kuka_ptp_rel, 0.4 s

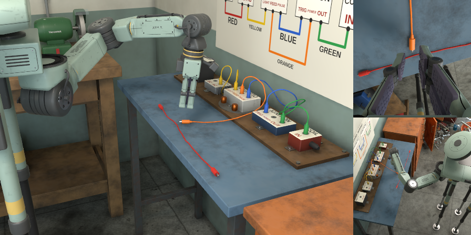R joints -57 106 76 107 -114 -104 145, 649 11 82, -12 4 -99, -33 -94 0, 23. Torso joints 589. Base. Camera 235 -1085 542, 30 86 -41, 94 -33 -1

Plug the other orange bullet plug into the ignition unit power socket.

PTP_REL {A1 0.15, A2 -2.88, A3 2.81, A4 1.58, A5 4.64, A6 3.69, A7 -0.06}
SET_torso({t1 0.9})
